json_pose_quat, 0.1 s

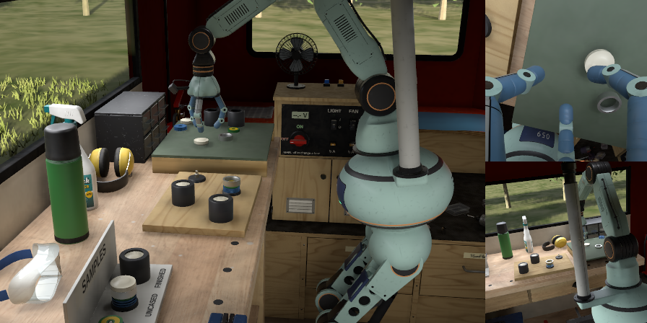R 474 28 136, -1 0 -100, -16 -99 0, 54, tips 0 -35 146, 30 17 146, -30 17 146. Base. Camera 184 1693 609, 10 -94 -33, -99 -11 0
{"arm": {"position": [0.474, 0.028, 0.136], "rotation": [0.001, -0.997, 0.081, 0.004], "gripper": 0.054, "thumb": [0.000, -0.035, 0.146], "index": [0.030, 0.017, 0.146], "middle": [-0.030, 0.017, 0.146]}, "base": [0.000, 0.000, 0.000]}

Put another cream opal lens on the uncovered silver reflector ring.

{"arm": {"position": [0.491, -0.008, 0.120], "rotation": [-0.002, -0.997, 0.081, 0.001]}}
